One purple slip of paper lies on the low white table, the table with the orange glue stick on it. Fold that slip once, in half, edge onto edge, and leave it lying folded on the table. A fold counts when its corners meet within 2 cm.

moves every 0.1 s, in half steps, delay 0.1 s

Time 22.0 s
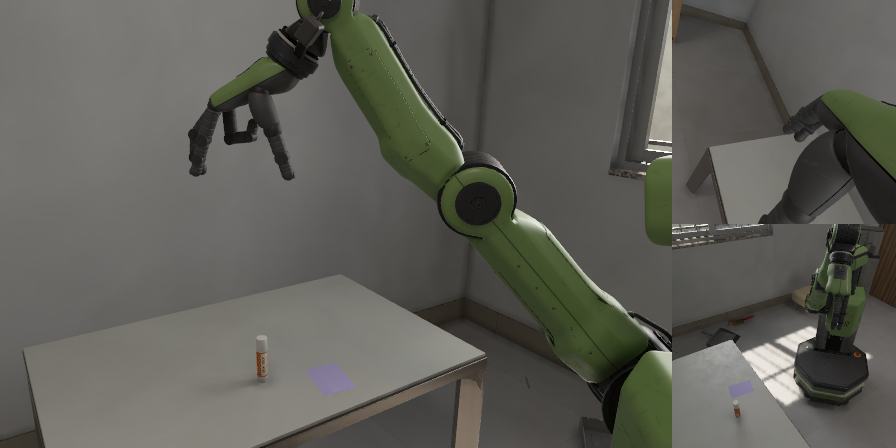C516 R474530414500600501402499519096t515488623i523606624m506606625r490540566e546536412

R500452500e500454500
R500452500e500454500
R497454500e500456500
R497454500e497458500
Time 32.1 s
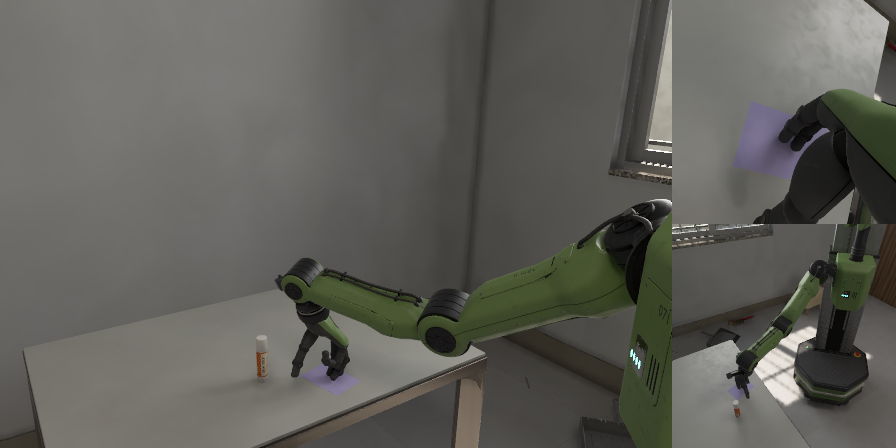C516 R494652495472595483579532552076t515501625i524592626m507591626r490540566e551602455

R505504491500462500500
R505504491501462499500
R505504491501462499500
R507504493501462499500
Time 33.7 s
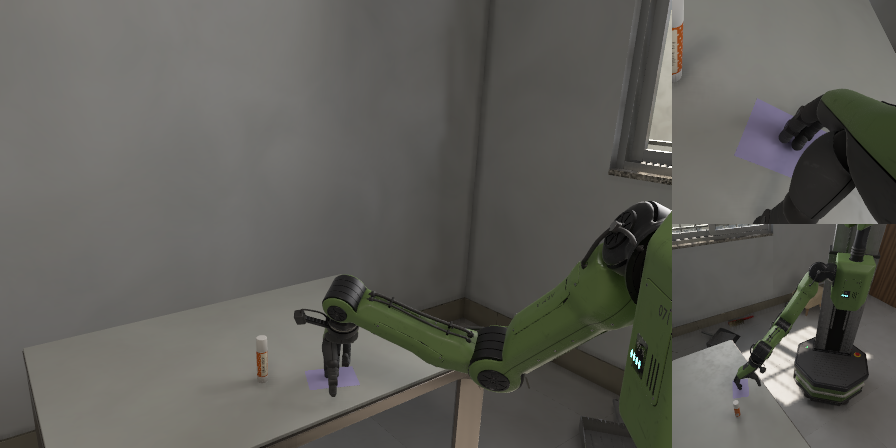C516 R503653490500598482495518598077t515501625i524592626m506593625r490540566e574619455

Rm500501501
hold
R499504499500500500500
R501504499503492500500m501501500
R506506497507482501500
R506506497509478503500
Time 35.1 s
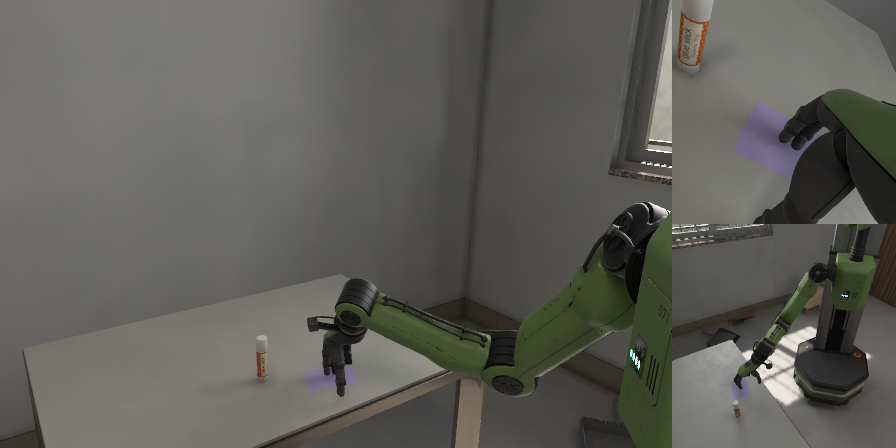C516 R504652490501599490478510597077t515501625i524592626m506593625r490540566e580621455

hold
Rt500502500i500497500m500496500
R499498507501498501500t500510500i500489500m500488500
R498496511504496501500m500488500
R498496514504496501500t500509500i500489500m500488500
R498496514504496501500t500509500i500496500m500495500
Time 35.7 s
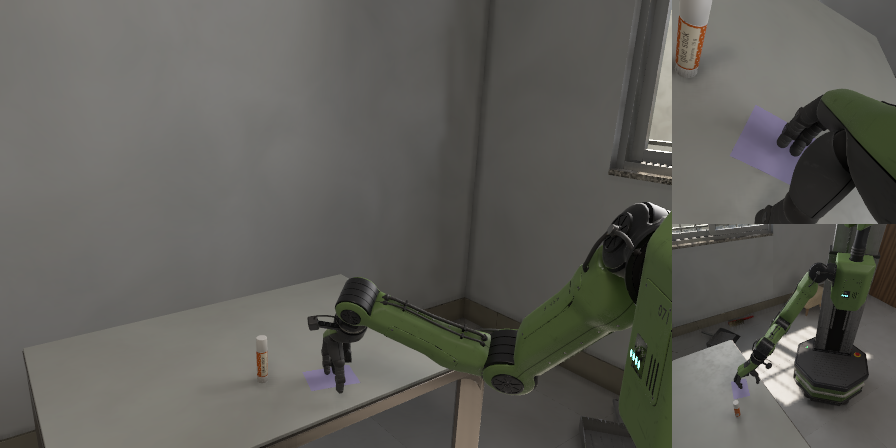C516 R504651492500600491477509597060t515508625i524583626m506583626r490540566e580621456

R496496516504496501500t500502500i500495500m500496500
R496498516504496501500t500502499m500497499r500500499
R496498516504494501500t500501500m500499500r500500499
R498498514504494501500t500503500i500498500m500499500
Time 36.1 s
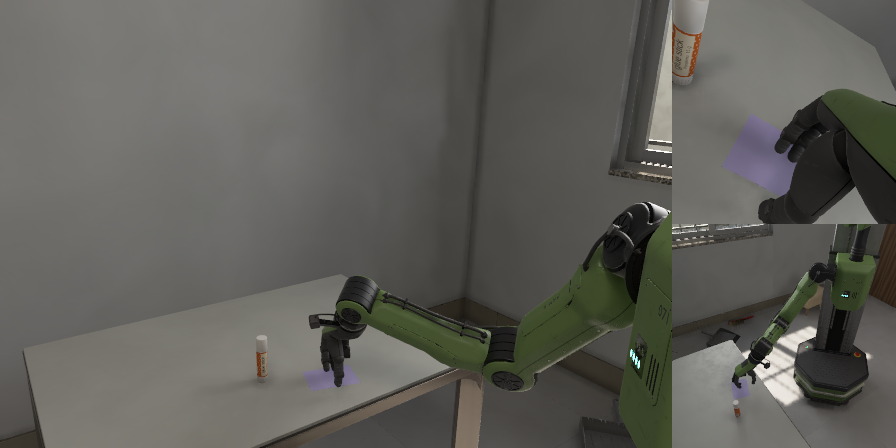C516 R503651495500600494474506596047t515514625i524577626m506576625r490540566e580620457

R498500514503496500500t500507499i500496499m500497499r500500499
R496502516503496500500t500502500i500500499m500501500r500500501
R496502516504496501500i500502500m500501500r500500501
R498502517504496501500
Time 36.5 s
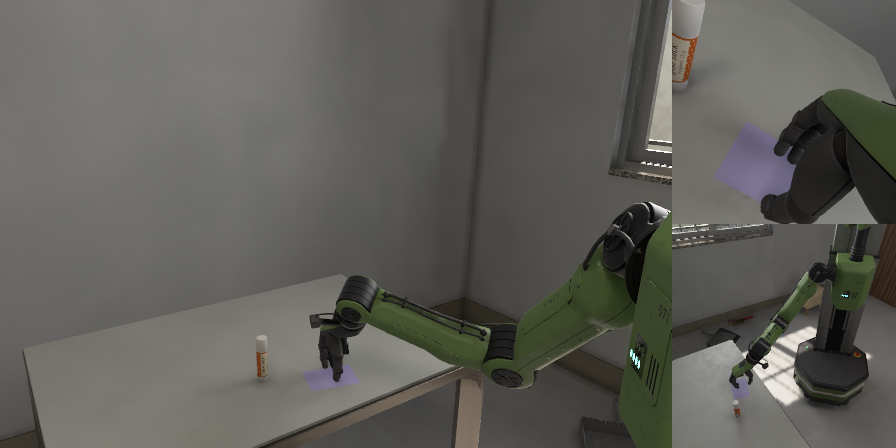C516 R502651498500600497470503595040t515519624i524573625m506574625r490540565e580620458

R499504516504496501500
R498504514504496501500
R499502510503496500500
hold
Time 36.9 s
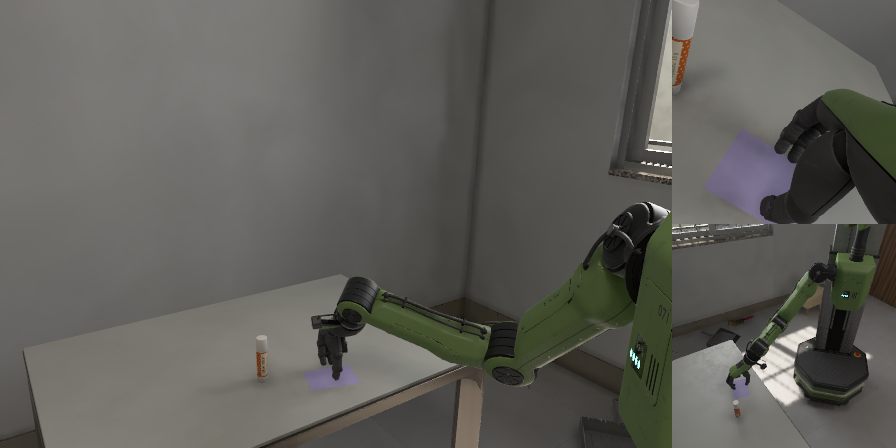C516 R502652502499600500468500595044t515518625i524576625m506576625r490540566e581619459

hold
hold
R501506499
R501514499499500501500
R500514500
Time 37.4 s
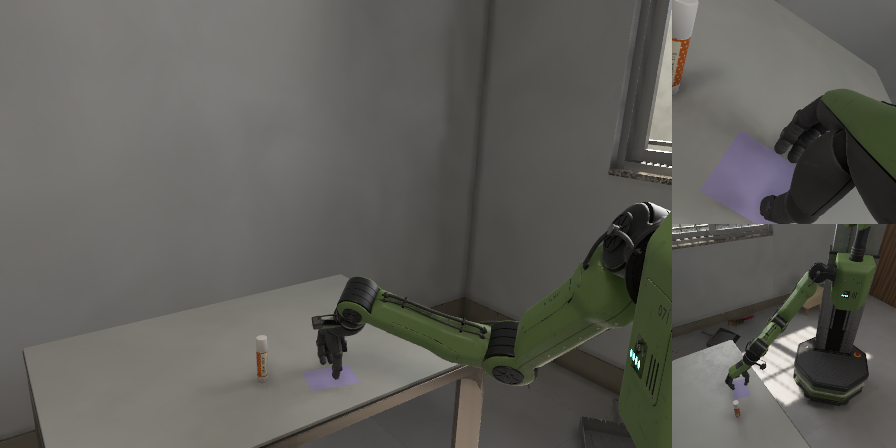C516 R502652502499600501467499594044t515518625i524576625m506576625r490540566e581619459

R500510500
R499506499
R500506500
R500506500
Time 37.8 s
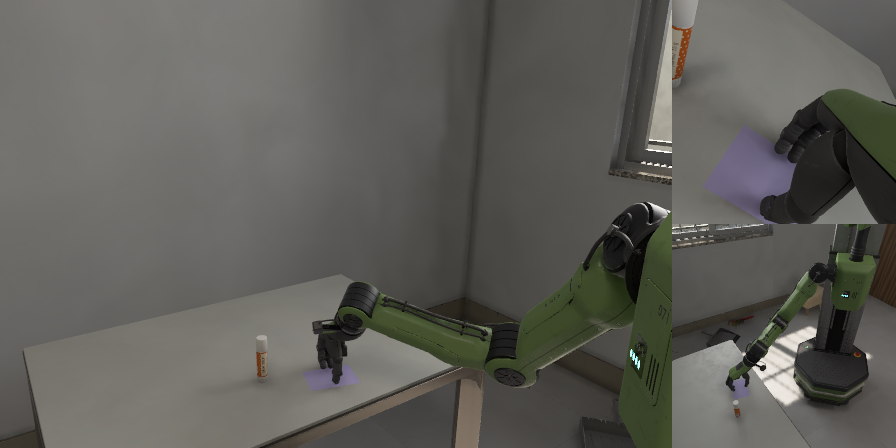C516 R502655502499600500467500594044t515518625i524576625m506576625r490540566e582620459

R500506500499500499500
hold
hold
hold
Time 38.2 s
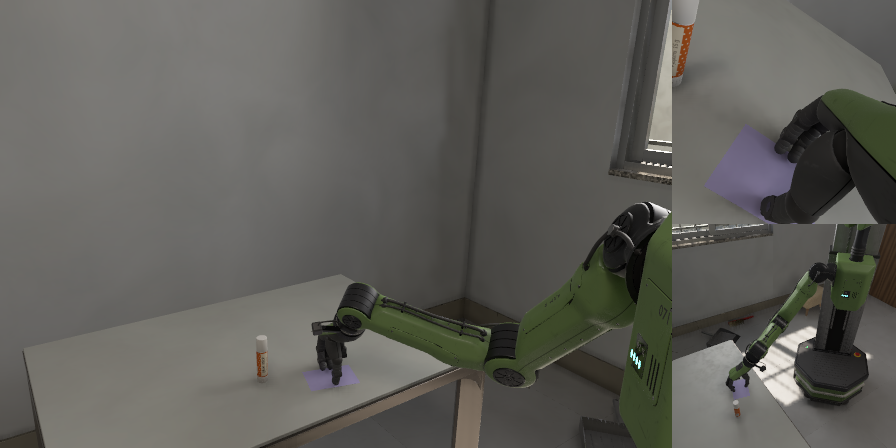C516 R502655502499600500467500594043t515518625i524576625m506576625r490540566e581620459

Rt500503500i500498500m500499500
Rt501508499i500496500m500497500r500500498
R500500500t501510498i500495499m500496499r500500497
Rt501509498i500495499m500496499
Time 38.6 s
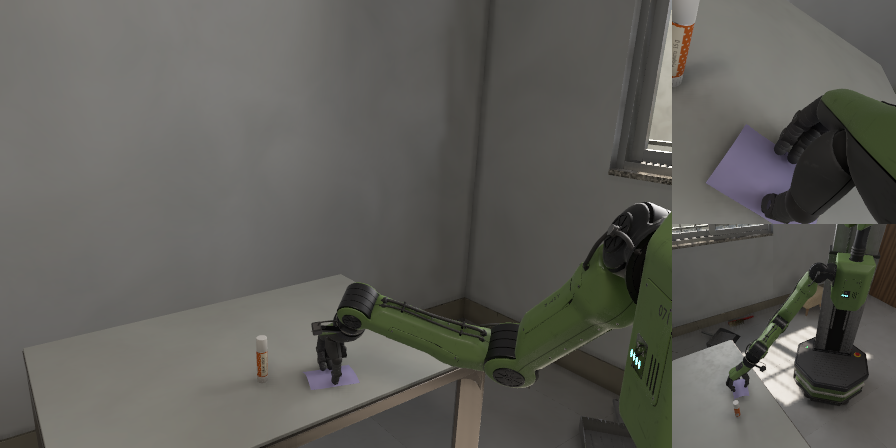C516 R502655502499600500467500594037t515522624i524574625m506574625r490540565e581620459

Rr500500497
Rt500501500i500499500m500499500r500500497
Rt499498501
Rm500500501r500501498
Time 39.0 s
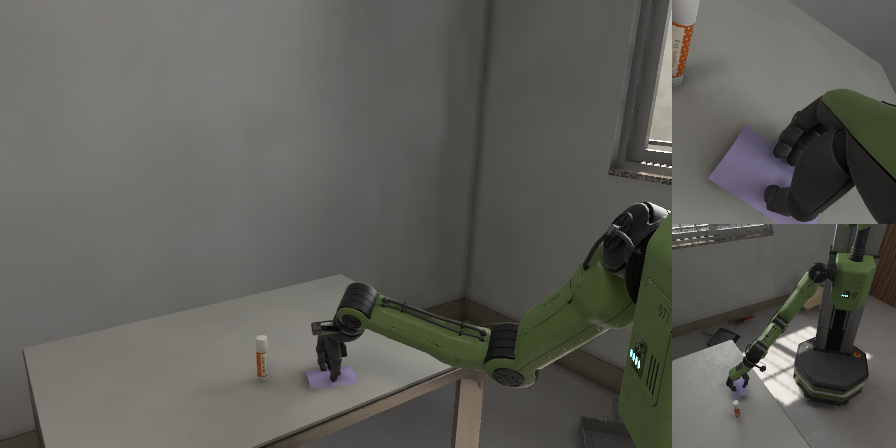C516 R502655502499600500467500594029t516527623i524571625m506571624r490540561e581620459

Rr500501500
Rr500500501
Rr500500502
Rt500499500r500500502
Rr500500502
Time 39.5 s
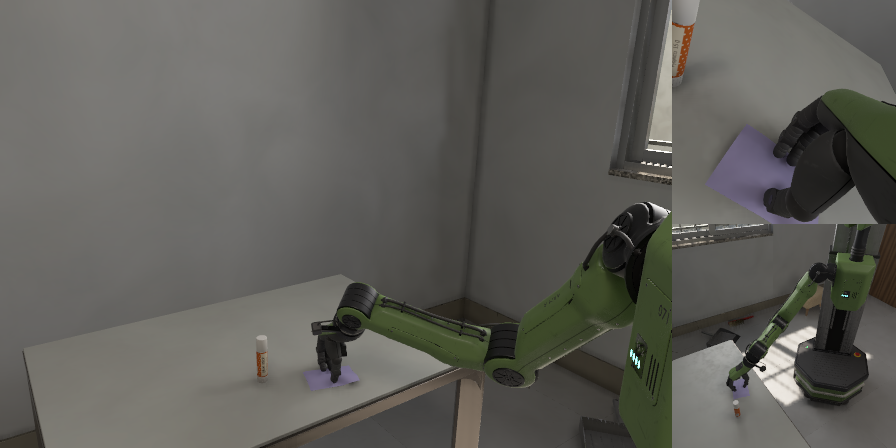C516 R502655502499600499467500594032t515525624i524571625m506572625r490541562e581620459

R503498500t500498501i500502501m500501500
R503494500501500501500t500496501i500504501m500503500r500499503
R500490500t500494500i500504500m500504500
R500486500i500503500r500500502
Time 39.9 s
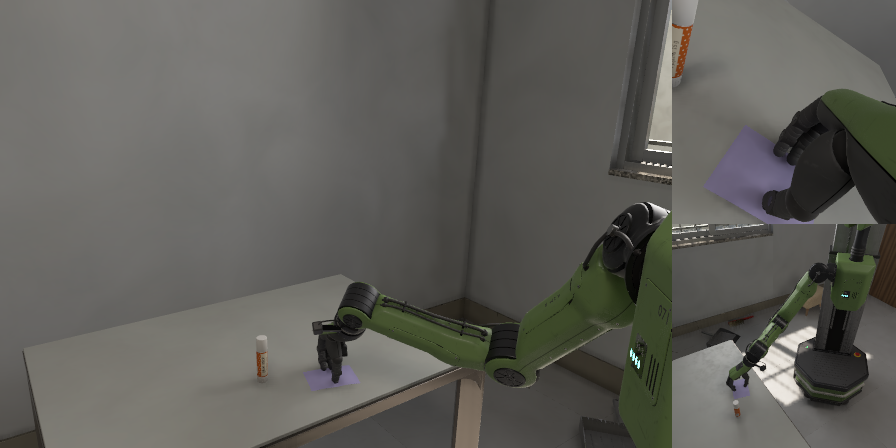C516 R502654502499600500467500594037t515522625i524574626m506574625r490540565e582620459

R500486500
R500488500501500499500t500499500
hold
R500496500
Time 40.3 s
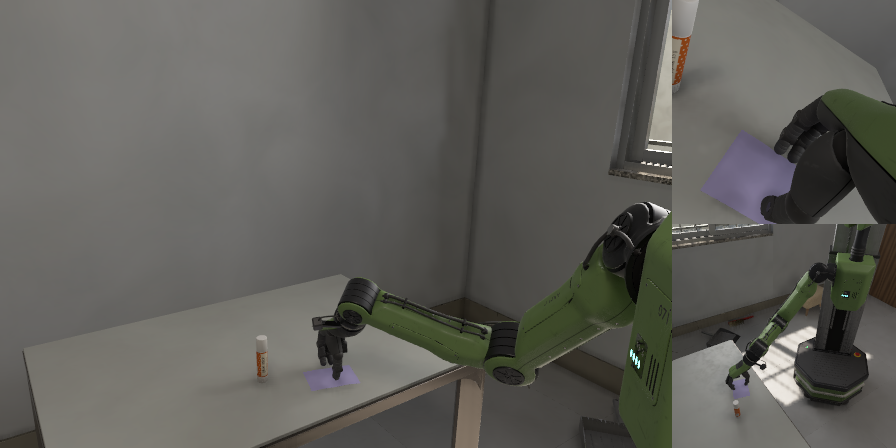C516 R502652502499600501467499594043t515518624i524576626m506576625r490540566e581619459

hold
R500500500500500500500
hold
R500506500
R501512499499500501500
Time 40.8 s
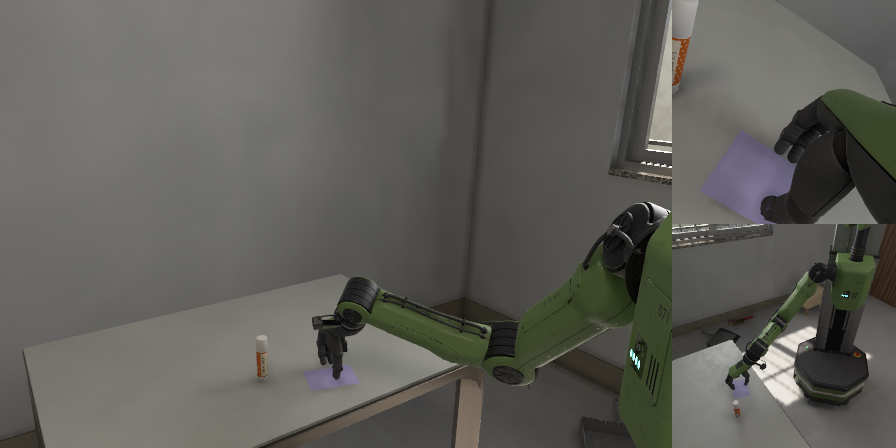C516 R502652502499600501467499594043t515518624i524576626m506576625r490540566e581619459

R501514499
R500510500
R500506500
R500506500
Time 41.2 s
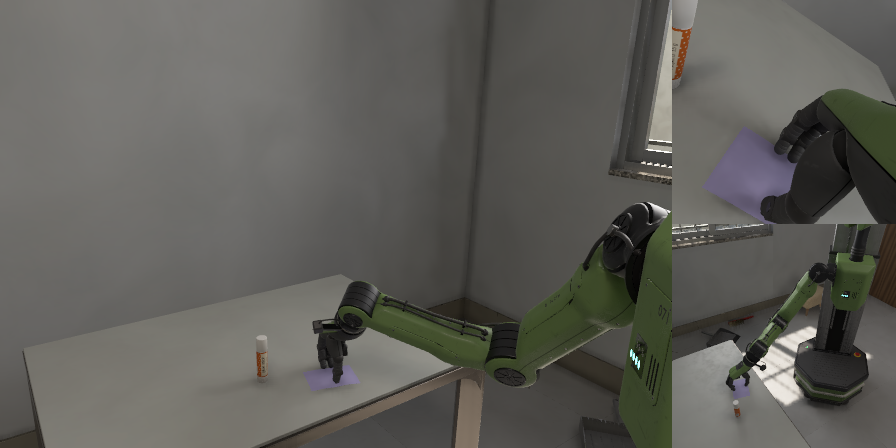C516 R502654502499600500467499594043t515518624i524576626m506576625r490540566e582620459

R500508500
R500508500499500499500
R500506500
hold
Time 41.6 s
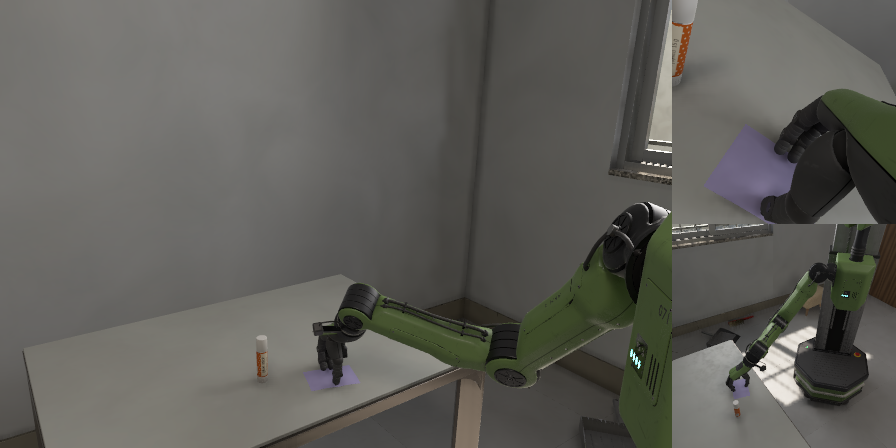C516 R502655502499600500467500594043t515518624i524576626m506576625r490540566e582620459

hold
Rt500509500i500492500m500492500
R501504499t500512500i500488500m500489500
R501502499t500512500i500487500m500488500
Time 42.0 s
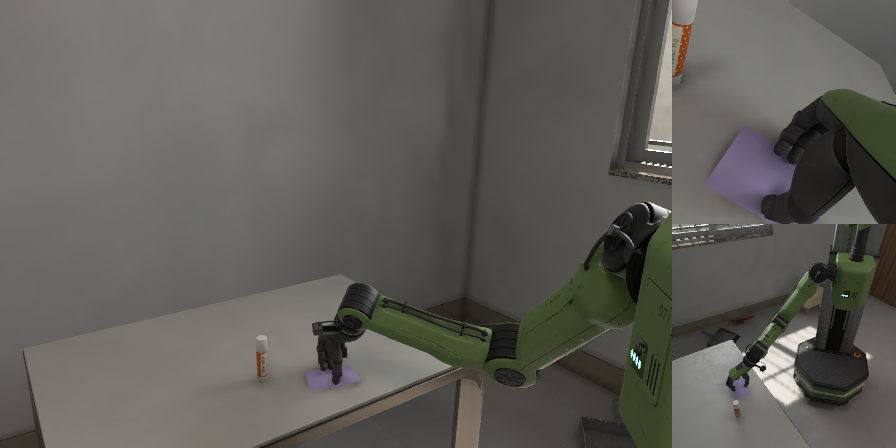C516 R502655502499600500467500594036t515521624i524572626m506572625r490540566e582620459

R500500500t500510500i500494500m500495500
R500496500t500504500i500495500m500495500
R500492500t500504500
R500490500500500497500t500502499i500496499
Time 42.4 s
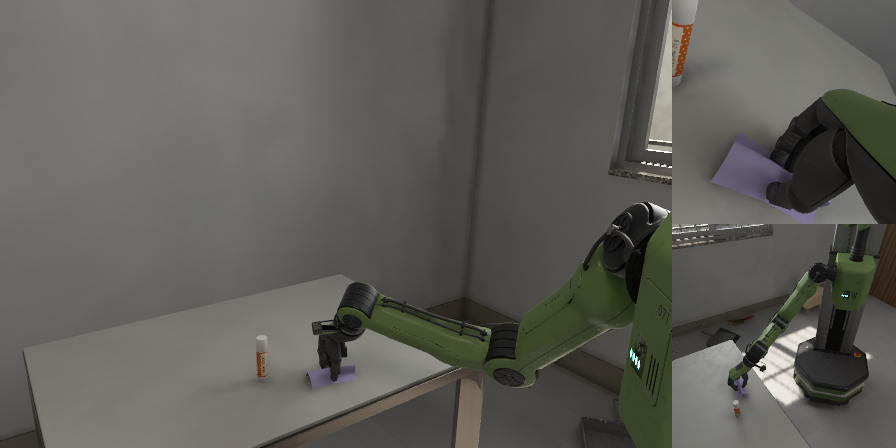C516 R502655502499600500467500594016t515531625i524562626m506562625r490540566e581620459

R500492500t501508498i499494499m500496499r500500498
R500494500t501508497i499494498m500496498r500500497
R500494500t501507498r500500497
R500494500t500503499r500500497
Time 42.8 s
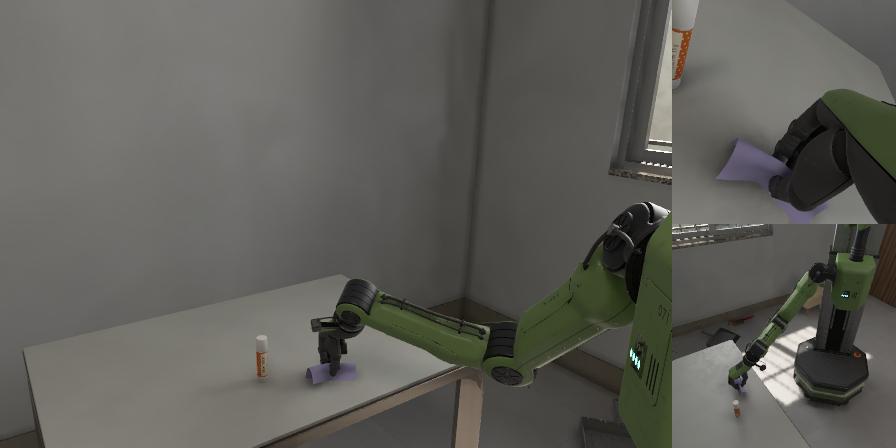C516 R502653502501600500467501594004t516538622i523556624m506558624r490540564e581619459

Rr500500497
R500498500
Rt500499501i500501501m500500501r500501497
Rt500498501m500501501
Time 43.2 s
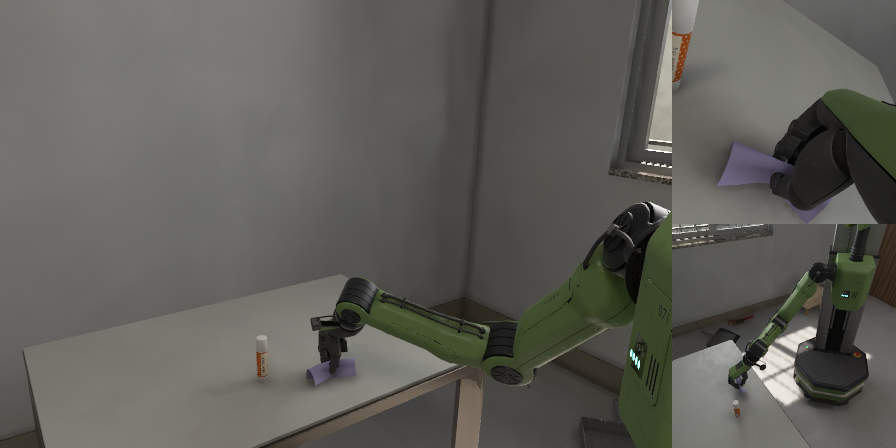C516 R502653502501600500467501594001t515540622i523555624m506557623r490540560e580619459

Rt500497501r500501499
Rr500500501
Rt500498501r500500502
Rt500498501r500499503
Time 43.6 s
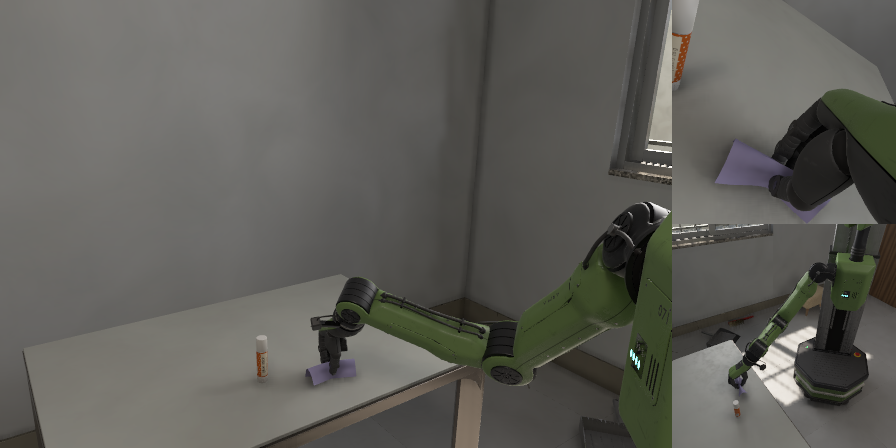C516 R502652502501600500467501594005t515537623i523556625m506558624r490541559e580619459

Rm500500501
Ri501500500r500500503
Rr500500502
Rr500500502
hold
R500500500501500501500t500499500i500502501m500501500
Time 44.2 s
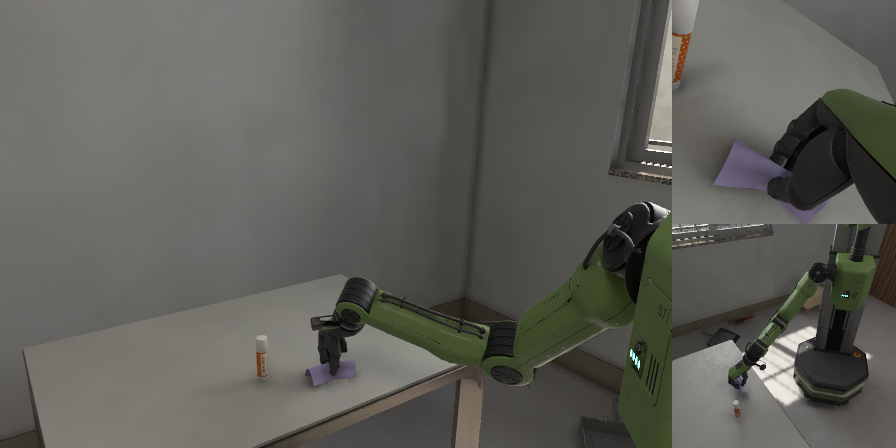C516 R502652502501600500467501594007t515535624i524556625m506558625r490541564e580619459

R500502500500500503500t500494500i500507501m500506500r500500501
R501504499500500503500t500490500i500512500m500511500r500500502
R501504499t500490500i500512500m500511500
R500500500
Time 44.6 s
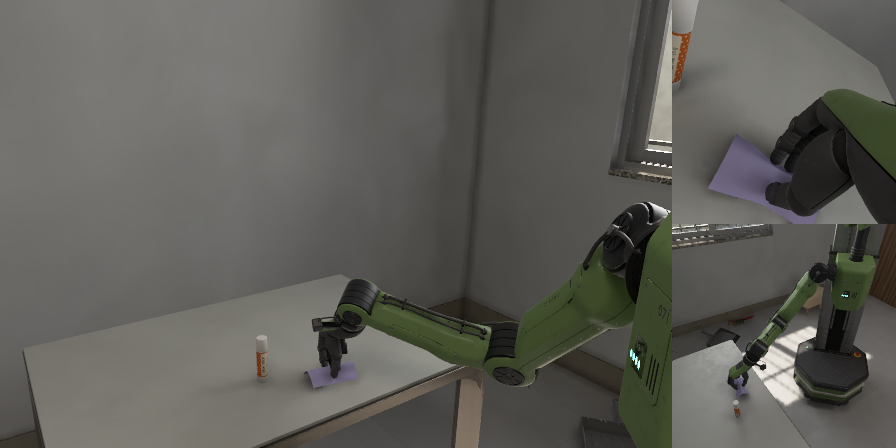C516 R502653502499600500467500594023t515528624i524565625m506566625r490541565e581619459

R500494500501500501500
R500492500
R500492500
R500494500
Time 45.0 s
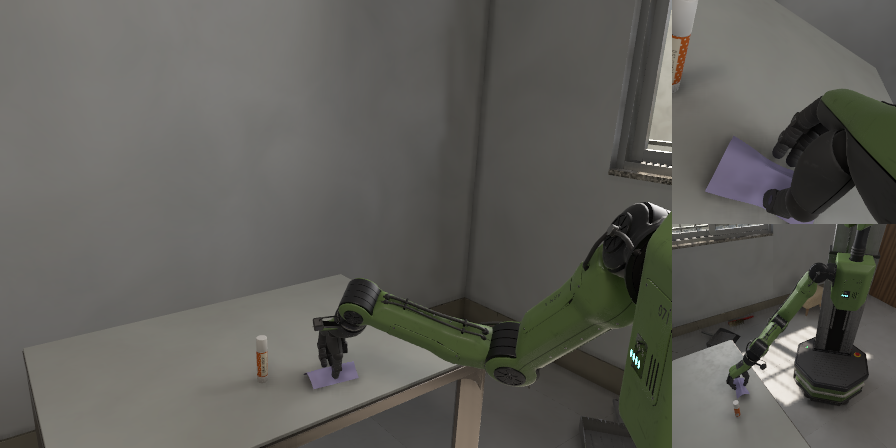C516 R502652502499600501467499594032t515524624i524570626m506571625r490541566e582619459

R500496500500498500500
hold
hold
R506498503501498496500t500495500i500504500m500504500
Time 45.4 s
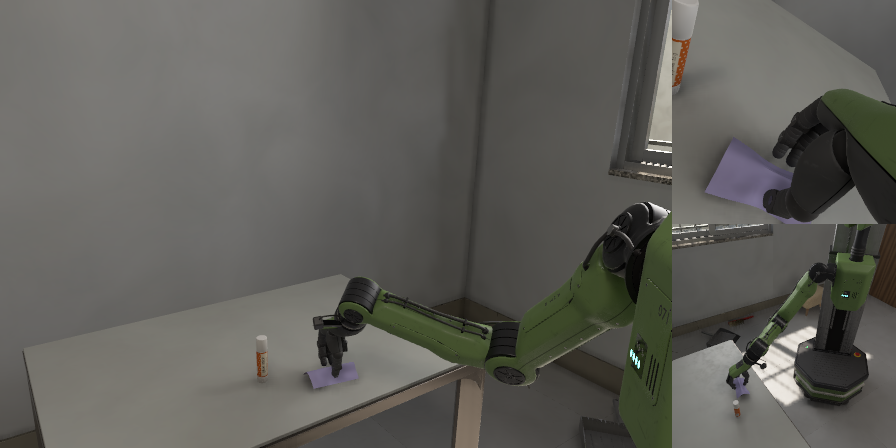C516 R502652502499600501466498594032t515524624i524570626m506571625r490541566e582619459

R513498507503498491500
R519498509503498491500
R523500511503500491500
R527502509504500493500
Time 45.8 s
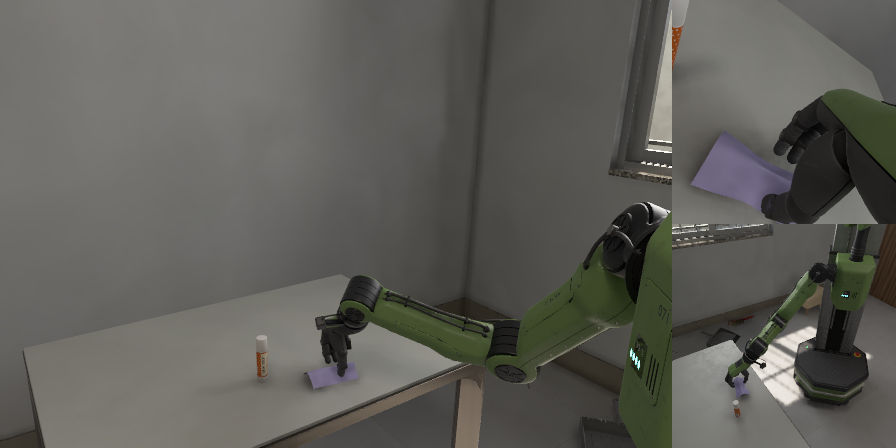C516 R505651504504600503465499594040t515519624i524574626m506575625r490541566e582619460

R526506508503500494500
R520508505501500496500
R511510502
R507510501
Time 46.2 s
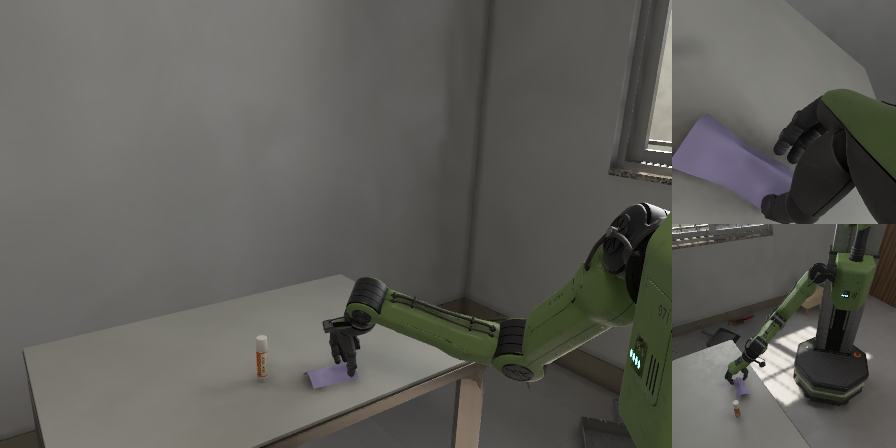C516 R510653505508600505465498594041t515519624i524574626m506575625r490541566e586619462

R504510504500500500500
hold
hold
hold
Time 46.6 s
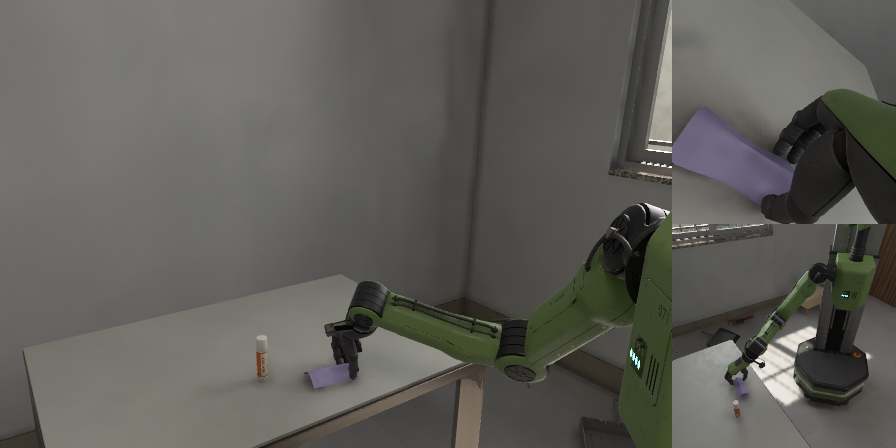C516 R511654506508600505465498594041t515519624i524574626m506575625r490541566e587619462

Rt500505500i500495500m500496500
R500502500t500512500i500487500m500488500
Rt500512500i500487500m500488500
Rt500510500i500493500m500495500
R501498499t500503500i500496500m500495500
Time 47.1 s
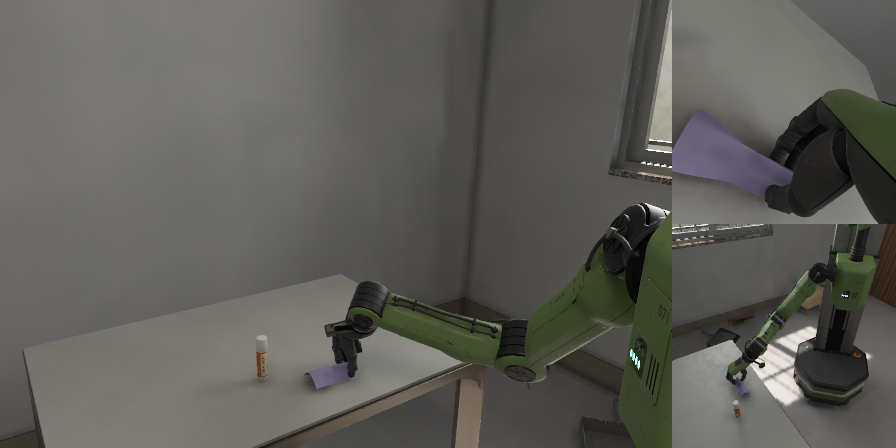C516 R511654506508600505465498594018t515530624i524562626m506564625r490541566e587619462

Rt500502500
R500498500t500502499i499496499m500497499
R500498500t501507498i499494498m500496498r500500497
R500496500t501507498i499494498m500496498
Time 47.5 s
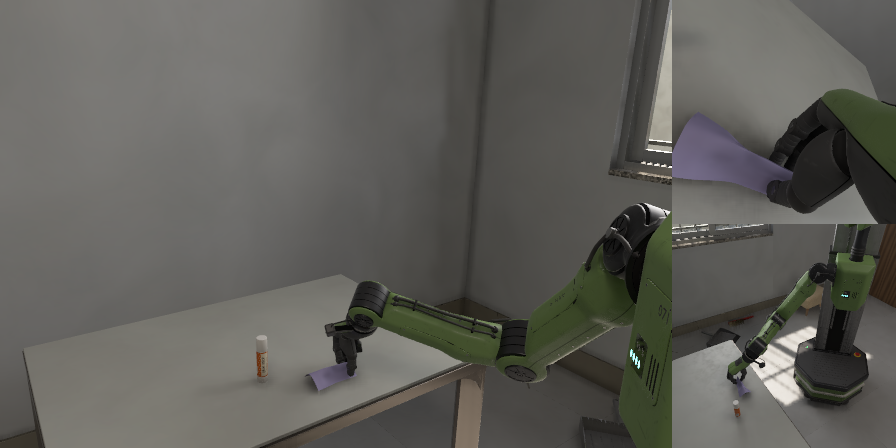C516 R511654506508600505465498594011t515533624i524559625m506560625r490541566e587619462

Rr500500497
Rr500500497
hold
Rt499499501i500500501m500500501r500500497
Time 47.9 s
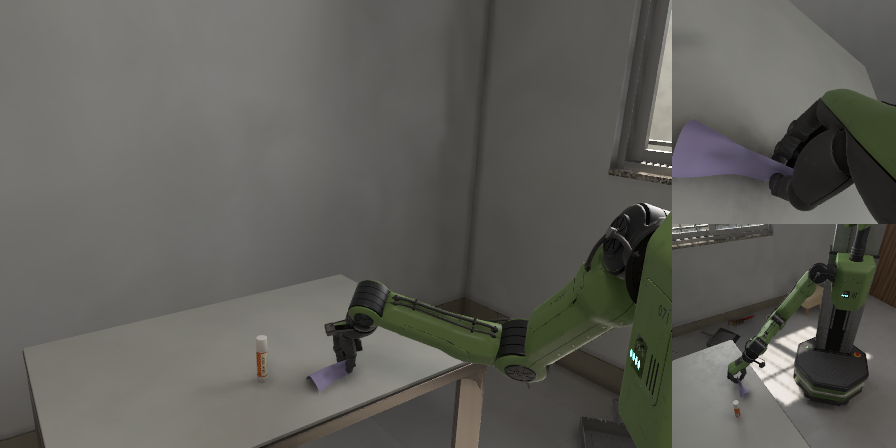C516 R511654506508600505465498594001t516539622i523554624m506557624r490541561e587619462

Rt499497501i500501501m500501501r500501498
hold
Rt500495501i501505501m500504501r500500501
Rt500489501i501512501m500510501r500499504
Rt500486501i501516500m500514500r500499506
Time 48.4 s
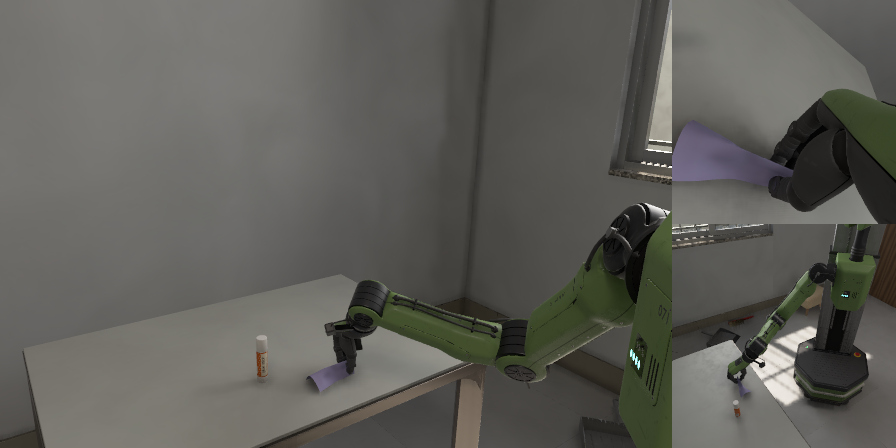C516 R511654506508600505465498594006t515536623i523556625m506558625r490542559e587619462

Rm500511500r500499505
Rt500494500i500507500
hold
hold
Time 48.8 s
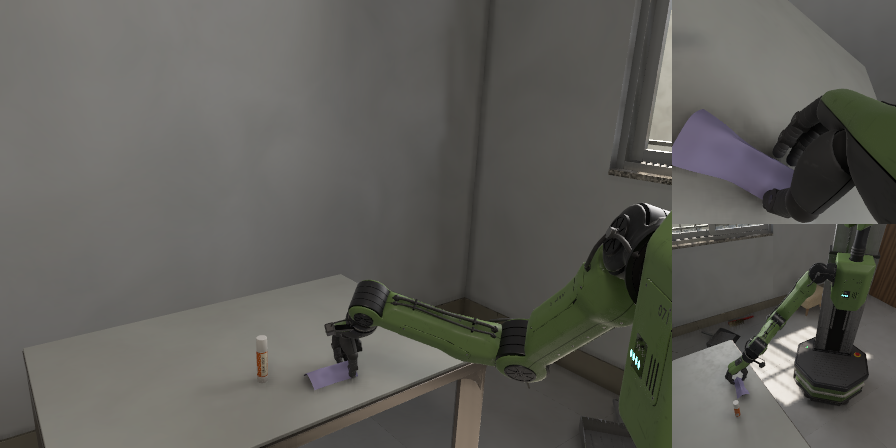C516 R511654506508600505465498594034t515523624i524571625m506572625r490540565e587619462

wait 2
R499498499
R494492497
R487488496499500501500
R476488491499498504500
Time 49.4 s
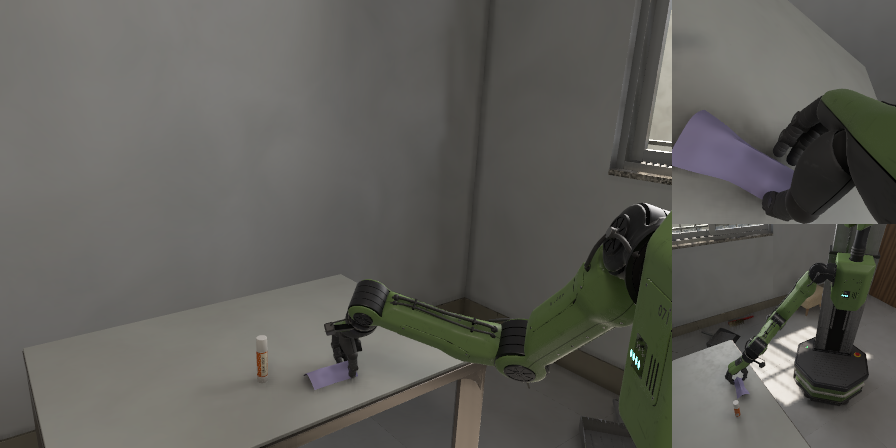C516 R510653505508600505465498594036t515522624i524572626m506572625r490540566e586619462

R466490487496496507500
R460494484495496509500
R460498482495496509500
R464500483496496510500
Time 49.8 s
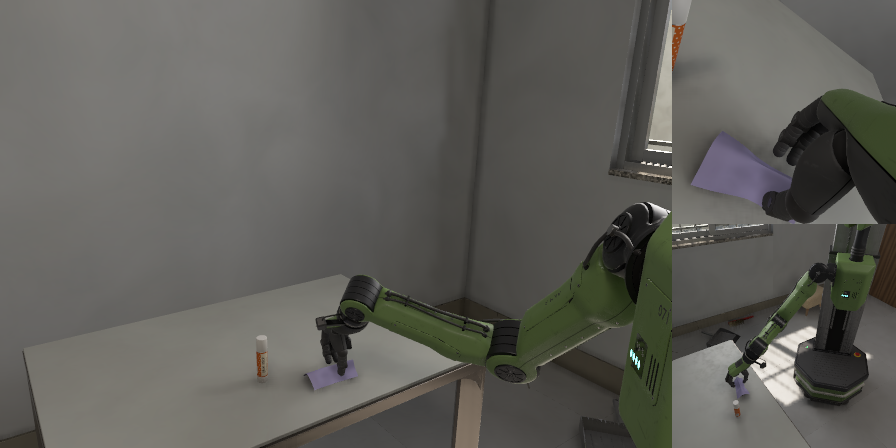C516 R504651503503600502463499593036t515522624i524572626m506572625r490540566e582619460

R471498487497498509500
R477500489497500509500
R478500491497500509500
hold
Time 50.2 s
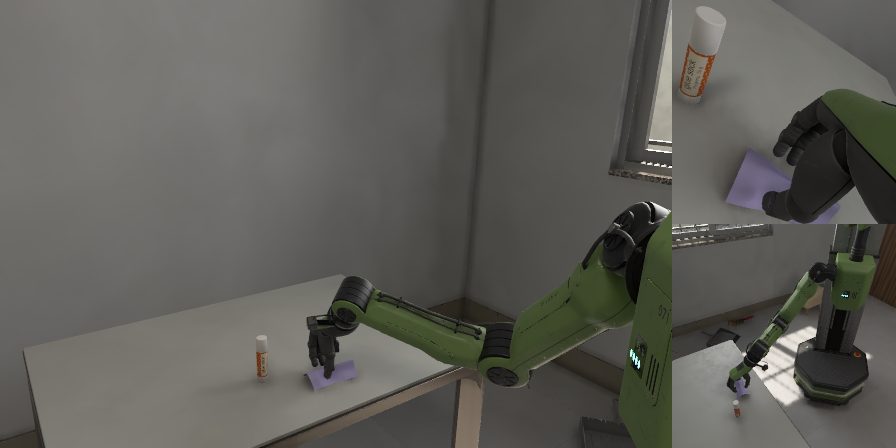C516 R497651500497600500462499592036t515522624i524572626m506572625r490540566e578619458

R496500499
hold
hold
R500504497500498500500
R500508497
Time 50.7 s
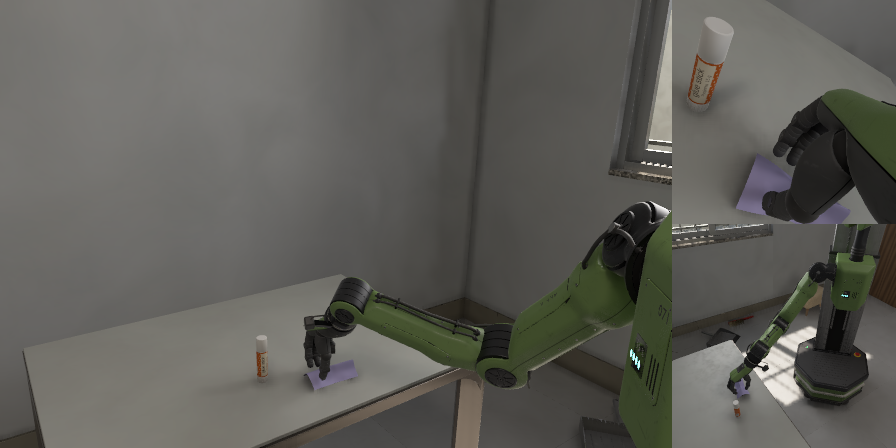C516 R495651499495600499462499592036t515522624i524572626m506572625r490540566e577619457

R501512499500496500500
R501512499501496499500
hold
hold
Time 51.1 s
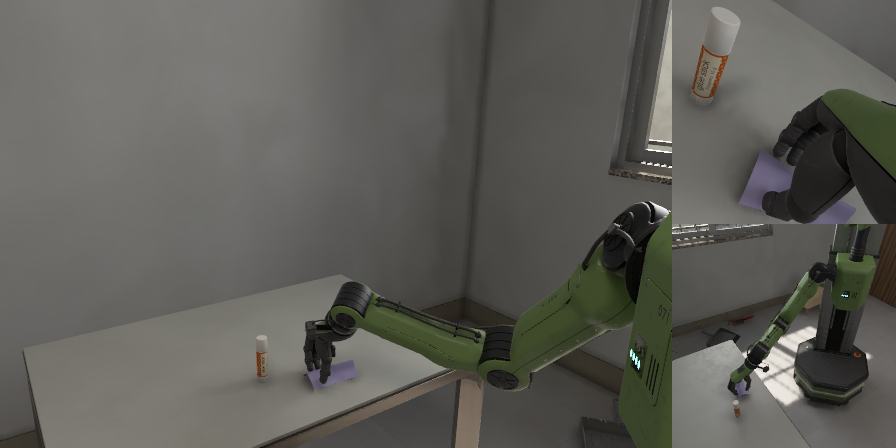C516 R495653499495600499460499592036t515522624i524572626m506572625r490540566e578620457

hold
Rt500505500i500494500m500495500
R500502500
Ri500494500m500495500
R501500499t500504500i500494500m500495500
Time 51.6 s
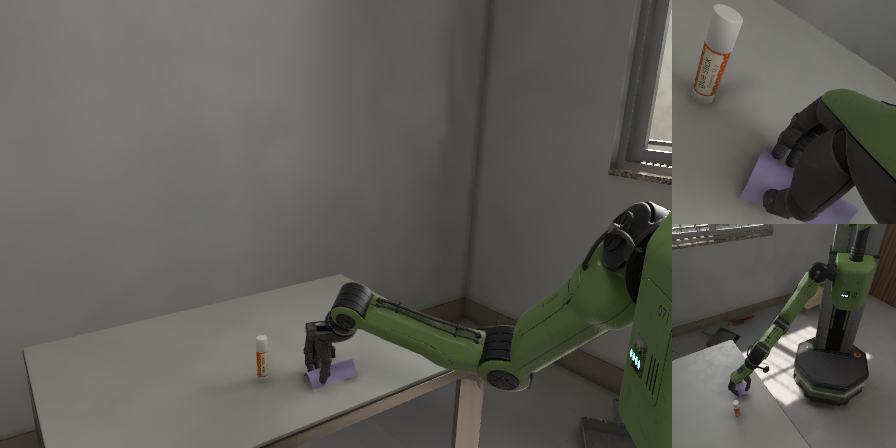C516 R495654499495600500459499591028t515525624i524568626m506569625r490540566e578620457

Ri500494500m500495500
R499496499t500504500i500494500m500495500
Rt500504500i500494500m500495500
R500496500t500504500i500495500m500495500
